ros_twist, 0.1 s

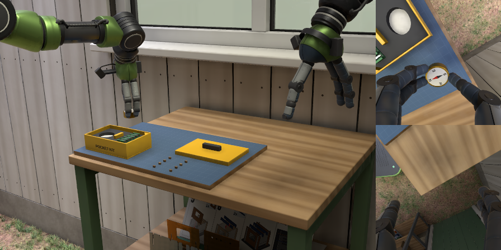R 644 -187 989, 0 0 -100, 100 0 0, 126, tips 0 -75 146, 12 74 147, -12 74 147. L 471 357 885, 2 -1 -100, 21 98 0, 31, tips 0 24 145, 12 -24 147, -12 -24 146. Base. Camera 9 -823 1237, 46 84 -31, 87 -49 -4

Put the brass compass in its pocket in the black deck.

right_twist: {linear: {x: 0.000, y: 0.000, z: 0.000}, angular: {x: 0.00, y: 0.00, z: 0.00}}
right_gripper: {position: 0.126}
right_thumb: {thumb_x: 0.000, thumb_y: 0.000, thumb_z: 0.000}
right_index: {index_x: 0.000, index_y: 0.000, index_z: 0.000}
right_middle: {middle_x: 0.000, middle_y: 0.000, middle_z: 0.000}
left_twist: {linear: {x: -0.158, y: -0.098, z: -0.001}, angular: {x: -0.08, y: -0.15, z: -1.23}}
left_gripper: {position: 0.016}
left_thumb: {thumb_x: 0.000, thumb_y: 0.000, thumb_z: 0.000}
left_index: {index_x: 0.000, index_y: 0.000, index_z: 0.000}
left_middle: {middle_x: 0.000, middle_y: 0.000, middle_z: 0.000}
cmd_vel: {linear: {x: 0.000, y: 0.000}, angular: {z: 0.00}}
